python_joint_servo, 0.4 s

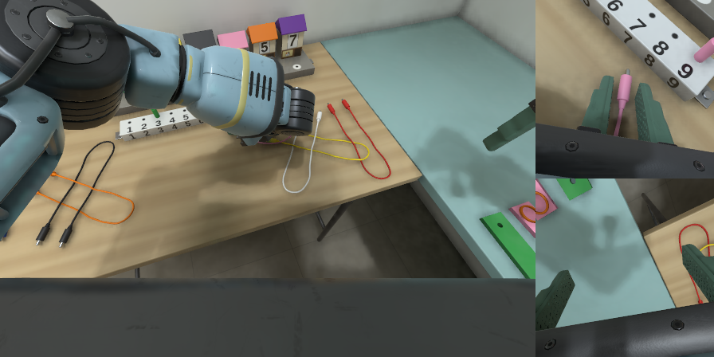R joints 115 77 -61 120 96 -105 38, 427 -391 185, 8 1 -100, -7 100 1, 110. L joints 130 -7 -128 74 72 -91 -41, 609 84 15, 44 63 -64, 82 -58 0, 24. Torso joints 300. Base. Head 0 60. Camera 212 0 443, 50 0 -87, 0 -100 0
right.servo_j([2.000, 1.352, -1.066, 2.095, 1.672, -1.824, 0.671])
right.gripper.move(0.110)
left.servo_j([2.275, -0.117, -2.234, 1.287, 1.252, -1.593, -0.721])
left.gripper.move(0.024)
torso.move(0.300)
base.move(0.000, 0.000, 0.000)
head.move(0.001, 1.052)

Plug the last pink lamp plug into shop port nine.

right.servo_j([2.000, 1.350, -1.066, 2.092, 1.671, -1.825, 0.670])
left.servo_j([2.269, -0.117, -2.236, 1.281, 1.252, -1.588, -0.723])
left.gripper.move(0.000)
head.move(-0.002, 1.051)
